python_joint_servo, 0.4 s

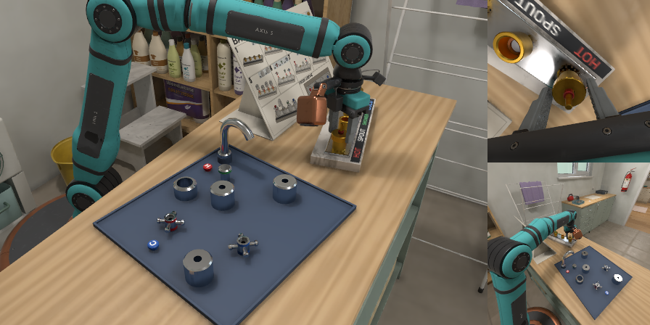R joints 11 14 86 0 80 136, 787 -136 80, 0 0 -100, 55 -83 0, 51. Base. Camera 567 -1078 652, -2 82 -58, 100 2 -1
arm.servo_j([0.186, 0.241, 1.500, 0.002, 1.391, 2.370])
arm.gripper.move(0.051)
base.move(0.000, 0.000, 0.000)

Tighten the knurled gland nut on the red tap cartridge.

arm.servo_j([0.187, 0.242, 1.501, 0.003, 1.391, 2.257])
arm.gripper.move(0.057)
